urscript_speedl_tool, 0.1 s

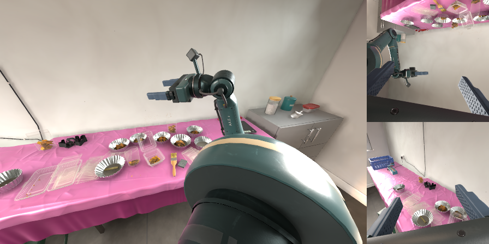R -82 107 421, -91 16 39, 36 -19 91, 91. L -322 209 -1, 49 27 83, -84 -11 54, 110. Camera 634, 0 49 87, 100 0 0

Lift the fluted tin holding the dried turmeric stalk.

speedl(in_tool([-0.131, 0.022, 0.173, 0.04, -0.39, 0.69]), a=5) # right
rq_move(138) # right
speedl(in_tool([0.000, 0.000, 0.000, 0.00, 0.00, 0.00]), a=5) # left
rq_move(0) # left
